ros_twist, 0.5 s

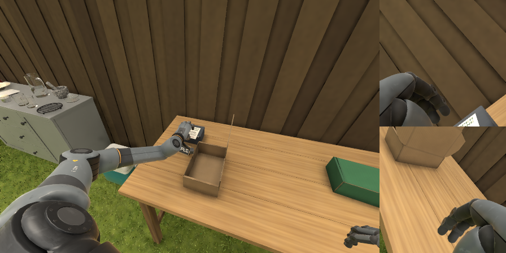R 457 -300 153, 3 4 -100, 70 71 5, 63, tips 17 7 124, 27 86 125, 6 86 125, -16 86 121. L 722 392 121, 67 13 -73, -71 -14 -69, 36, tips 16 -21 124, 26 -73 125, 6 -73 125, -15 -73 121. Base. Head 30 36. Camera 125 44 665, 70 41 -59, 51 -86 0

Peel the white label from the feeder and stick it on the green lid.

right_twist: {linear: {x: 0.000, y: 0.000, z: 0.000}, angular: {x: 0.00, y: 0.00, z: 0.00}}
right_gripper: {position: 0.063}
right_thumb: {thumb_x: 0.000, thumb_y: 0.000, thumb_z: 0.000}
right_index: {index_x: 0.000, index_y: 0.000, index_z: 0.000}
right_middle: {middle_x: 0.000, middle_y: 0.000, middle_z: 0.000}
right_ring: {ring_x: 0.000, ring_y: 0.000, ring_z: 0.000}
left_twist: {linear: {x: 0.041, y: 0.008, z: -0.074}, angular: {x: 0.00, y: 0.00, z: 0.00}}
left_gripper: {position: 0.032}
left_thumb: {thumb_x: 0.000, thumb_y: -0.007, thumb_z: 0.000}
left_index: {index_x: 0.000, index_y: 0.006, index_z: 0.000}
left_middle: {middle_x: 0.000, middle_y: 0.005, middle_z: 0.001}
left_ring: {ring_x: 0.000, ring_y: 0.006, ring_z: 0.000}
cmd_vel: {linear: {x: 0.000, y: 0.000}, angular: {z: 0.000}}
head: {pan: 0.00, tilt: 0.00}
